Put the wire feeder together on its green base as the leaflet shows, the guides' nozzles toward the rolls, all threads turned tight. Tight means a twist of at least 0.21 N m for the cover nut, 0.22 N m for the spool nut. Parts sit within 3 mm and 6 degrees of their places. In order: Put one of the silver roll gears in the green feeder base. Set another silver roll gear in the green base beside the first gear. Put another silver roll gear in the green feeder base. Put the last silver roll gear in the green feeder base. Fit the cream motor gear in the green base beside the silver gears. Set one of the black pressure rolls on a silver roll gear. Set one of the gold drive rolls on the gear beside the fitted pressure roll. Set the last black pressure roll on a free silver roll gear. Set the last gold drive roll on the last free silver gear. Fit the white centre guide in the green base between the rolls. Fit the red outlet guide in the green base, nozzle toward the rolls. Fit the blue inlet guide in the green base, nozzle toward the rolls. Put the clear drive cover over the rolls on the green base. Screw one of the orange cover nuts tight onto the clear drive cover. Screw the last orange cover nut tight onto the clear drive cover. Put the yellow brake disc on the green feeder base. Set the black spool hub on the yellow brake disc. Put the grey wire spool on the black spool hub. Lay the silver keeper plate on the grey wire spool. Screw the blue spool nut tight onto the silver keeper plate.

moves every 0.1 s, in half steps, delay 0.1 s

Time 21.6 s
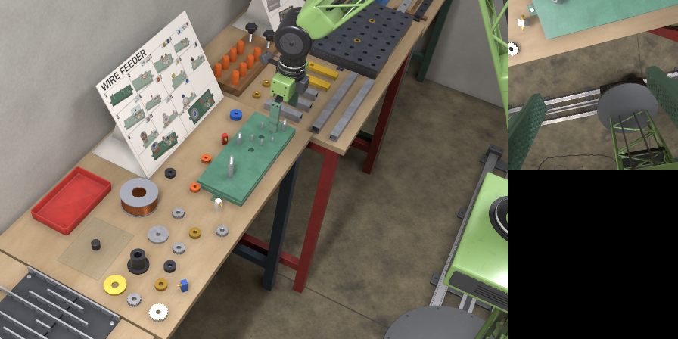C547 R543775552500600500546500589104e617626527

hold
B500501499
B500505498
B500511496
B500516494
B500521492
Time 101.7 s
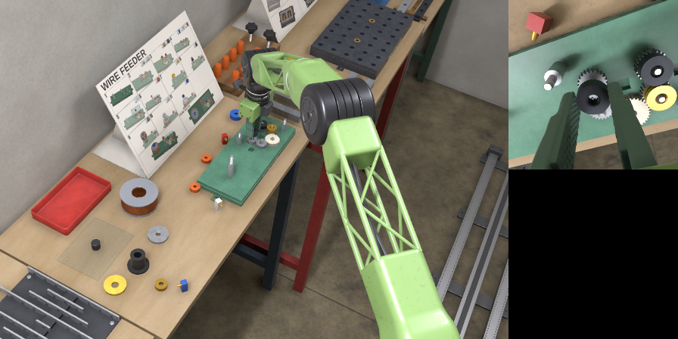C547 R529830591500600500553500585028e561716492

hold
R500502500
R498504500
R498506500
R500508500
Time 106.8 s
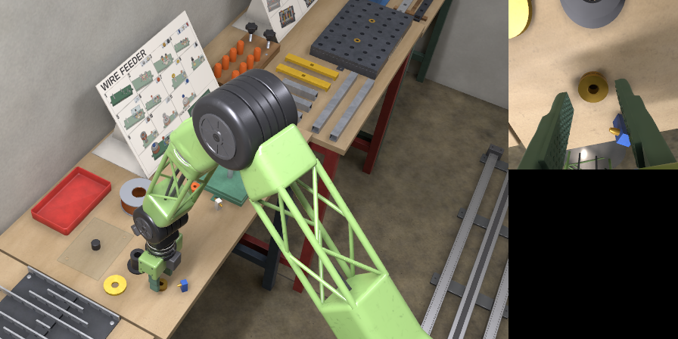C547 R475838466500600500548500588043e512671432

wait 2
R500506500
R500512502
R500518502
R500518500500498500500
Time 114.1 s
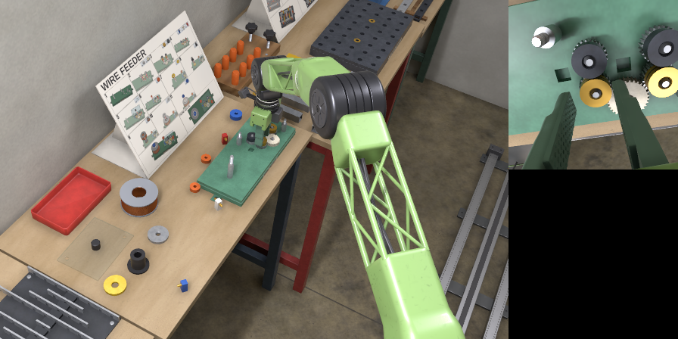C547 R536831586500600500541500591034e565710491

R464440432500518500500
R461448424500520500500
R458454420498522500500
R456454419498522500500
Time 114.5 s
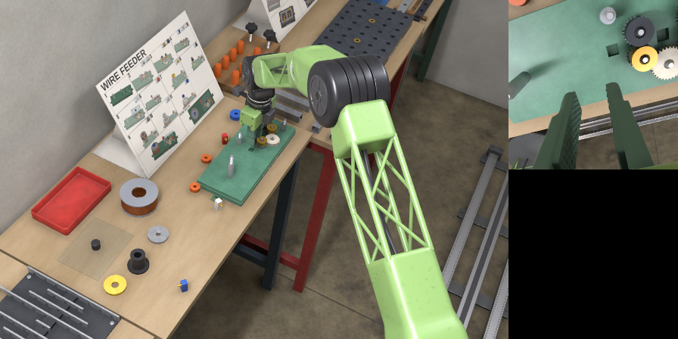C547 R528819570500600501552500585026e561693481

R454466415500522500500
R452482411500522500500
R452498411498522500500
R454512415498522500500
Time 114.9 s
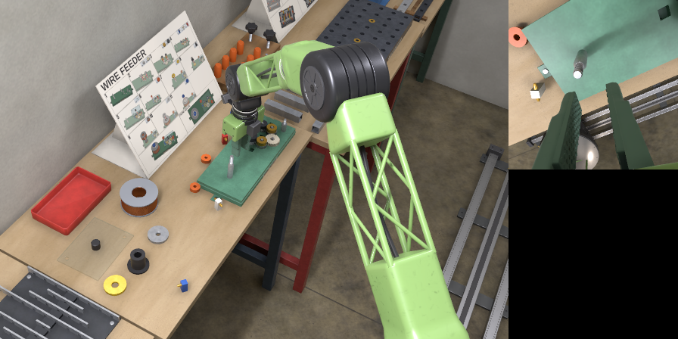C547 R518813551500600501566499575026e555679469

R459538424498520500500
R464562434500518500500
R469574445500516500500
R474568455500512500500
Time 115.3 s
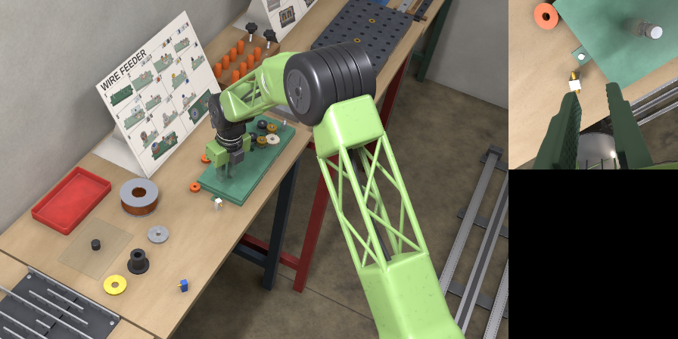C547 R510823535500600501577499564026e548676463

R487552473
R495540487498502502500
R498520498
R500506500
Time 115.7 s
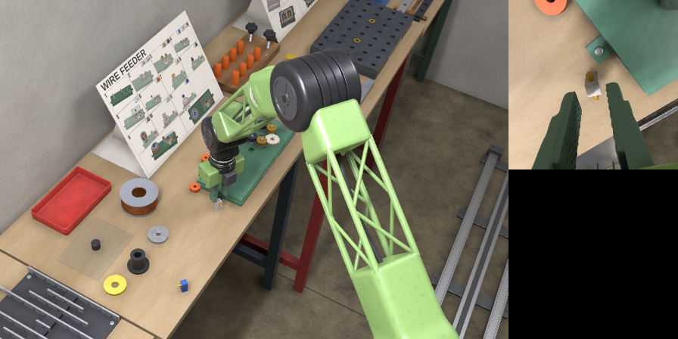C547 R507833530500600500580500560026e543681464

hold
hold
hold
R500508500
R500516502500502500500
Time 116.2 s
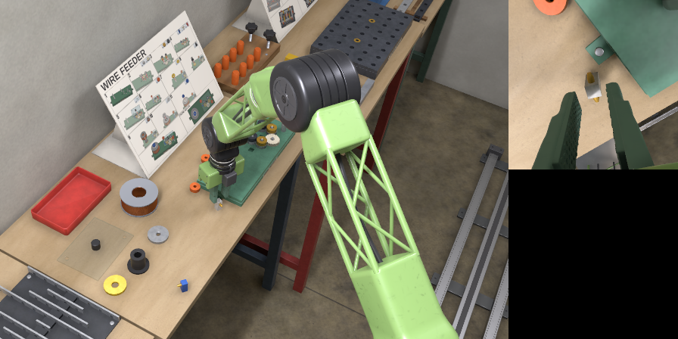C547 R507834530500600500580501561026e543681465

R500522502
R500522500
R500518500
R500514500
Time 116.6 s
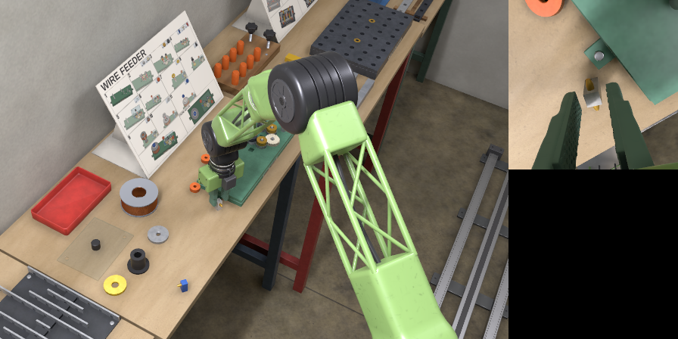C547 R507838530500600500580501560026e542684466

R500506500
hold
R500500500500500500474
hold
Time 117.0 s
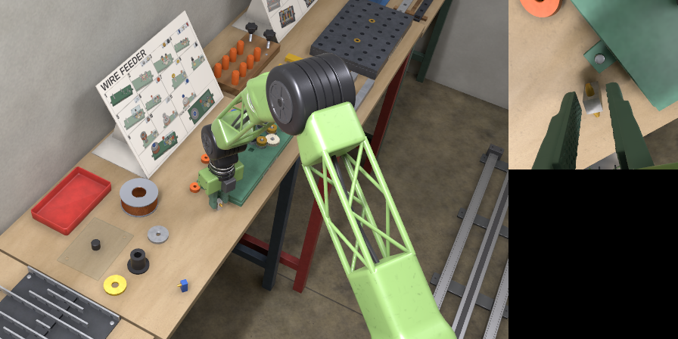C547 R507840530500600500580501560026e541685467

hold
hold
hold
hold
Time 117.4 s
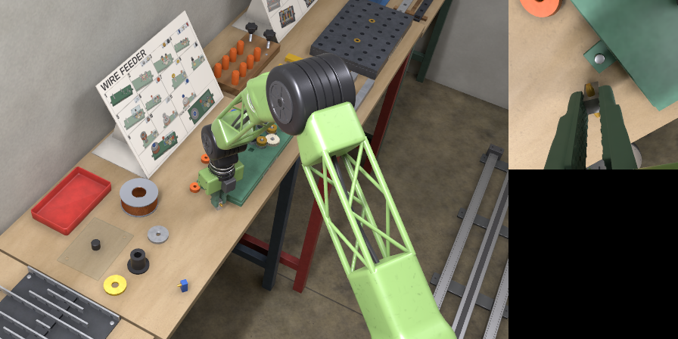C547 R507840530500600500580501560013e541685467

hold
hold
R500484500
R502466504500502500500
R506442517500508500500
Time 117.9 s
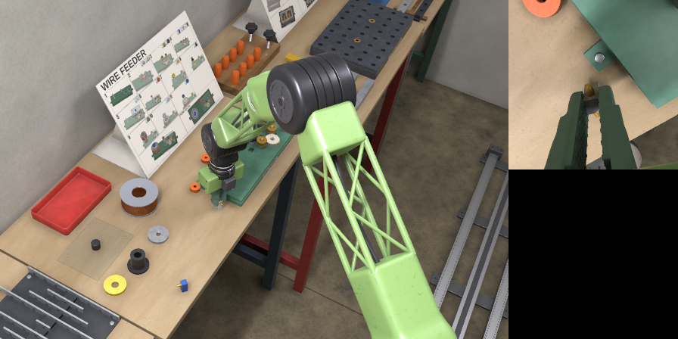C547 R507837530500600500580501560013e542684467

R513428529500514500500
R520420540500520500500
R522418544500522500500
R523422548500524498500
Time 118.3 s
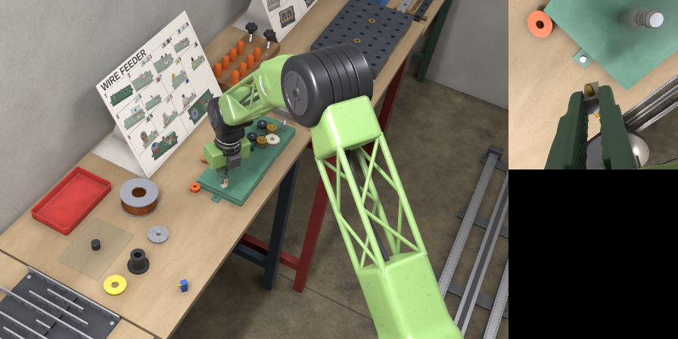C547 R510821537499600500587501550013e547677464

R525428551500526498500
R526454559500528500500
R530482567500532500500
R533504572500536500500
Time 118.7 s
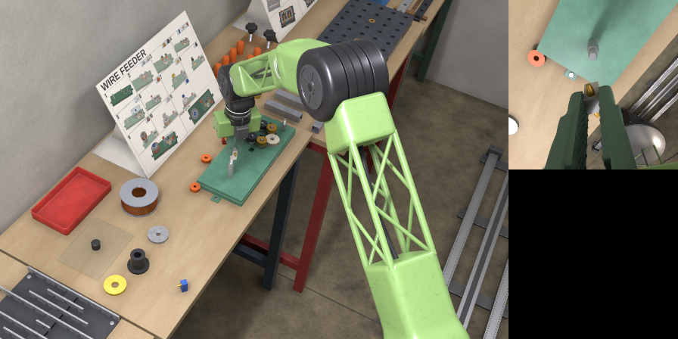C547 R516808549500600500595500531013e553674465

R533510572502536500500
R535520572502536500500
R533526572500534500500
R533528570500534500500
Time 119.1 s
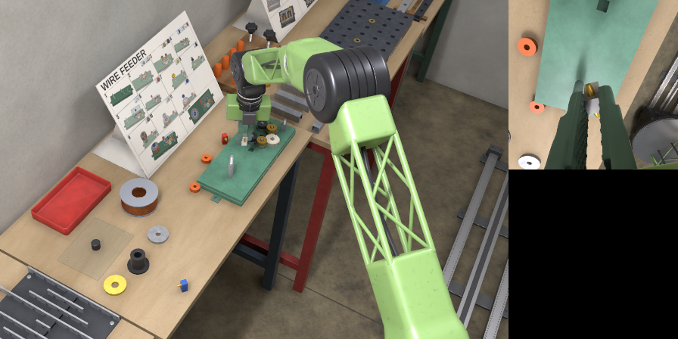C547 R523811565500600500600500503013e558684474

R533528570502534500500
R531528569502534500500
R533530570500534500500
R533530570500534500500
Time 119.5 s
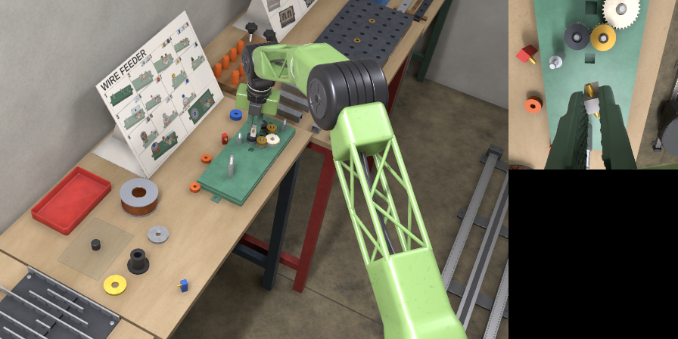C547 R530817581500600500597500477013e562697483

R532530567502534500500
R527540557502528500500
R518550540502520500500
R508548521
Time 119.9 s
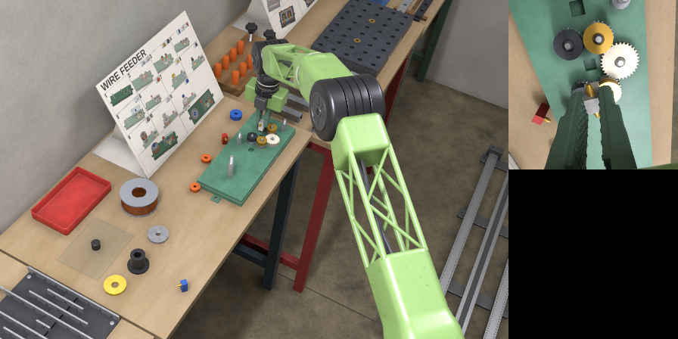C547 R536826594500600500590500456013e566713492

R503536506500502500500
R500520500
R500508500
hold
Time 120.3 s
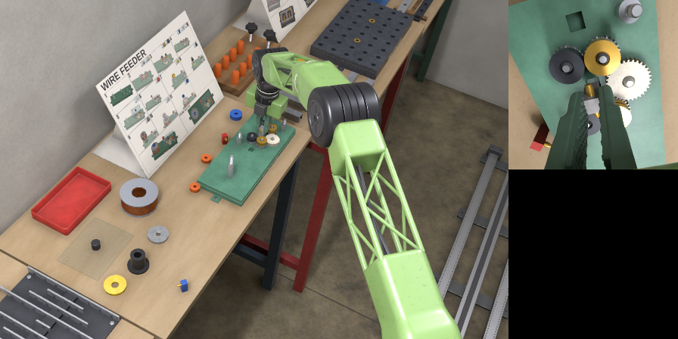C547 R536832596500600500588500453013e566720495

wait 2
R500500500
hold
R500502500500502500500
R502504500
R502506500
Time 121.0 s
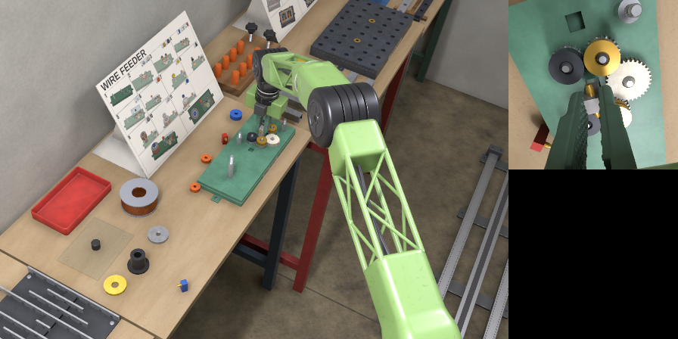C547 R536833596500600500588500453013e566721495

R500508500
R500510500
R500510500
R500508500
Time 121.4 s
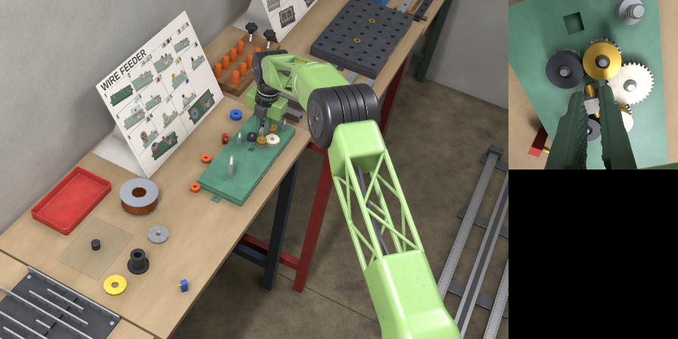C547 R537835596500600500588500453013e566722496

R500506500
R500506500
R500504500
R500502500
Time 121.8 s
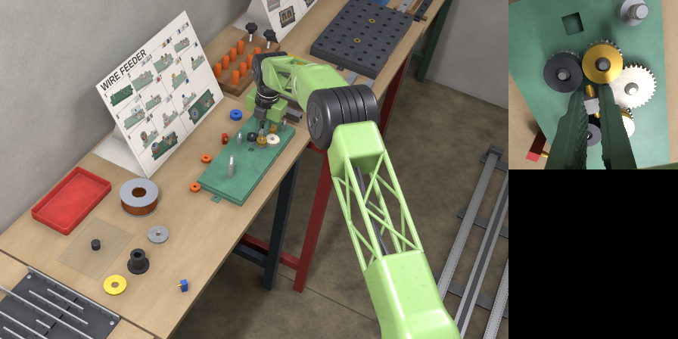C547 R537836596500600500588500453013e566722496

R500502500500500500510
R500502500500500500508
hold
hold
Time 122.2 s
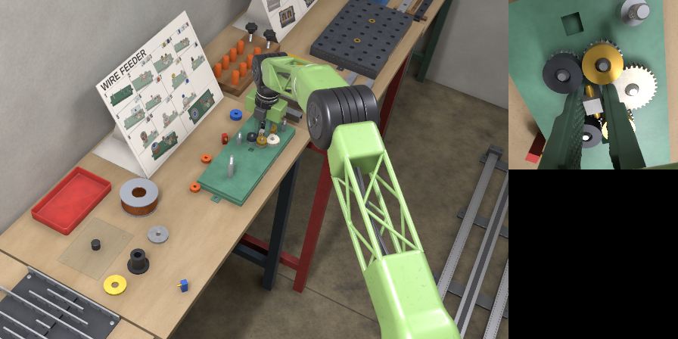C547 R537836596500600500588500453021e566723496

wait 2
R500486500
R498472500500498500505
R486462499500488500500
R468464497500474500500
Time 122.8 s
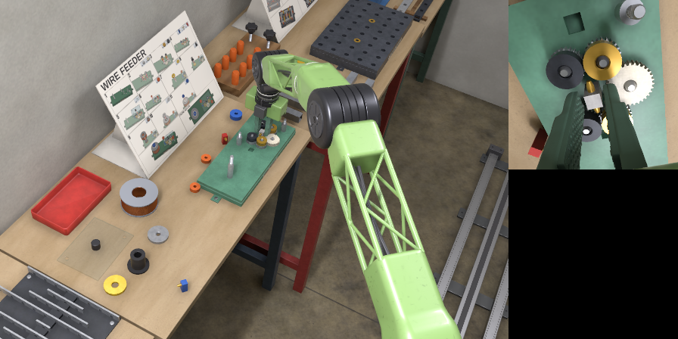C547 R536833596500600500588500453024e566721495

R448476495500456500500
R434492494500442500500
R426502493500438500500
R426504493500438500500
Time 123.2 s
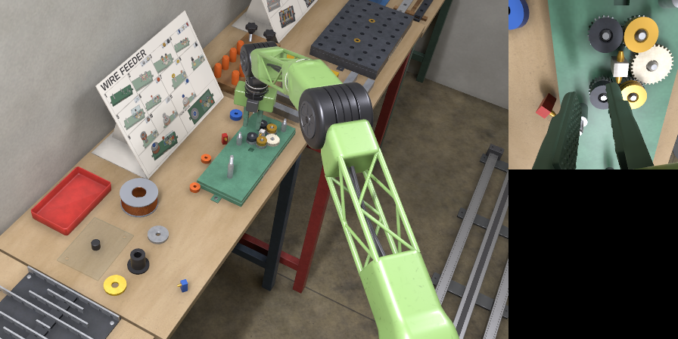C547 R526828595500600500598500483026e560721493

R432508493500442500500
R442518496500450500500
R464522499500468500500
R484526498500486500500
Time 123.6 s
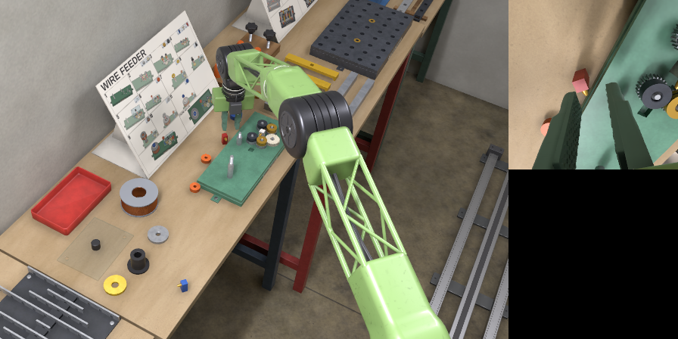C547 R512830593500600500597500526026e551727492

R496518500
R500506500
hold
hold
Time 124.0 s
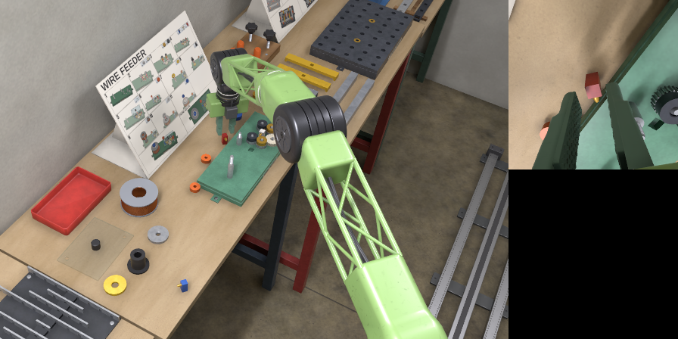C547 R509834593500600500595500532026e549729493

hold
hold
R500504500
R500510500
R500516500
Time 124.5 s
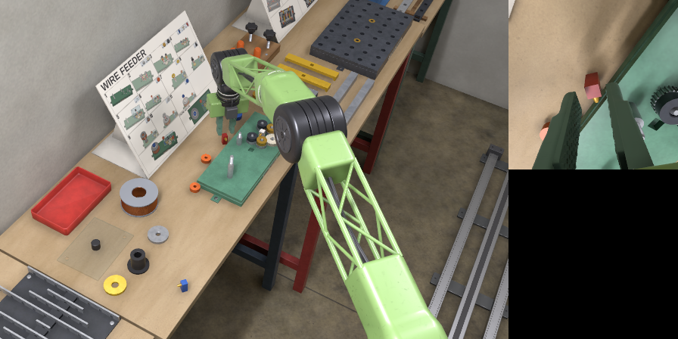C547 R509834593500600500595500532026e550730493

R500518500
R500516500
R500512500
hold
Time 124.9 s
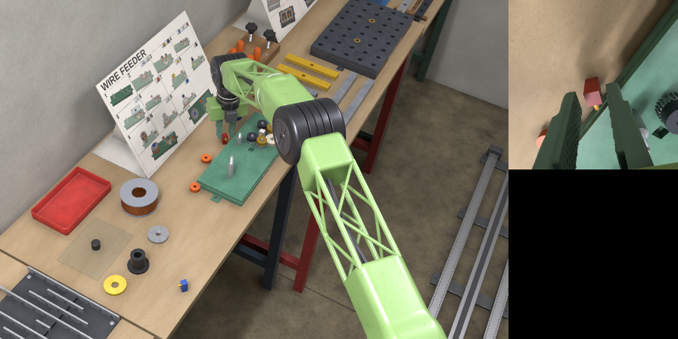C547 R509838593500600500595500532026e549732493

hold
R500500500500502500474
hold
hold
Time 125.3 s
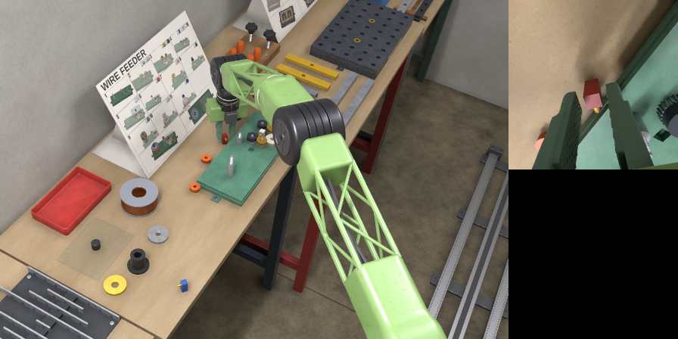C547 R509838593500600500595500531025e549732493

hold
hold
hold
hold
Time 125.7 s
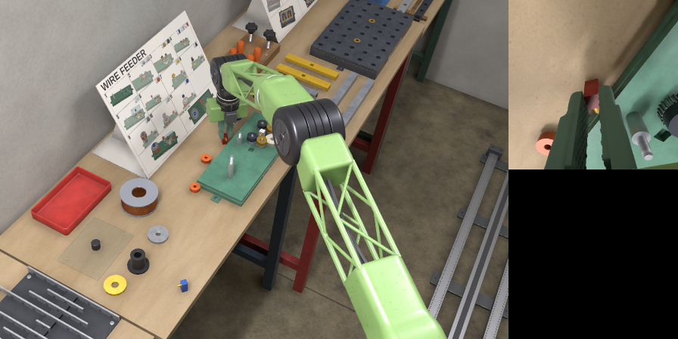C547 R509838593500600500595500531013e549732493

hold
R500484500
R500464500
R504440500500502500500
R512432505500506500500
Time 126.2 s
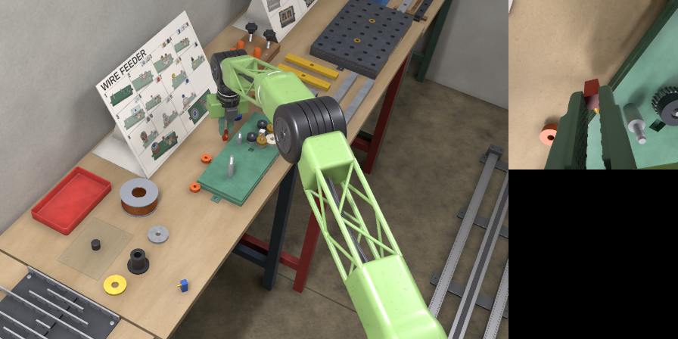C547 R510833593500600500595500531013e549730493

R529446513500518500500
R544474520500530500500
R554490525500536500500
R554490525500536500500
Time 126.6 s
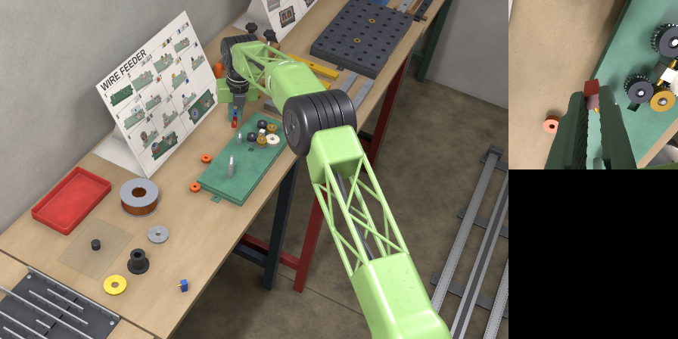C547 R517824597500600500599500515013e554725493

R556492528500536500500
R558498528500538500500
R558500526500538500500
R556498526500538500500
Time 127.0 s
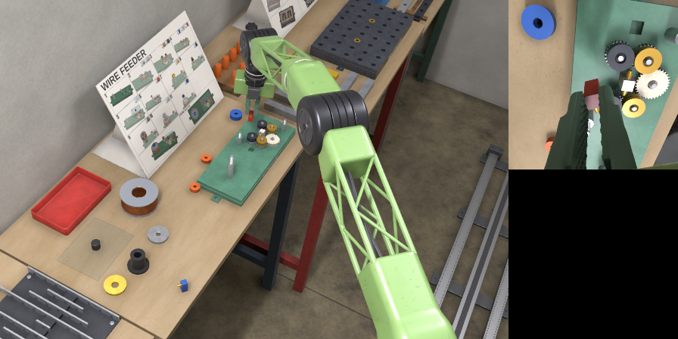C547 R529822603500600500599500486013e561727496

R556498526500538500500
R554502525502536500500
R544516520502528500500
R531532515500520500500
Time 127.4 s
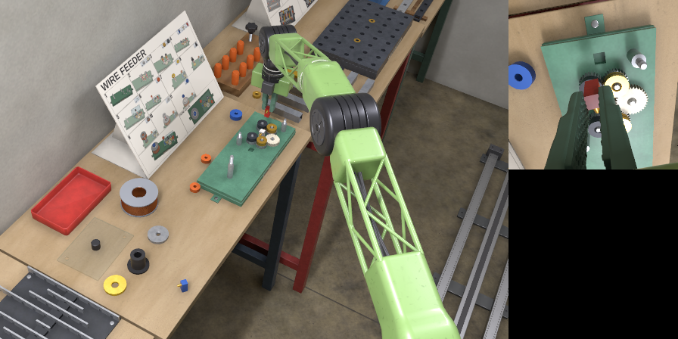C547 R541822608500600500591500459013e569730499

R517542510
R506540503500504500500
R498522500
hold
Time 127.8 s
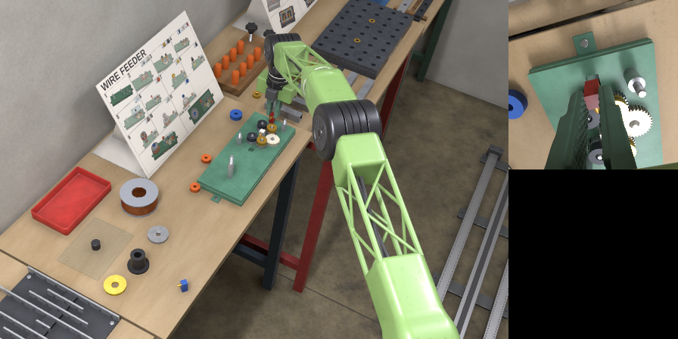C547 R544830610500600500588500453013e571737502

R500502500
hold
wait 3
R500502500
R502504498
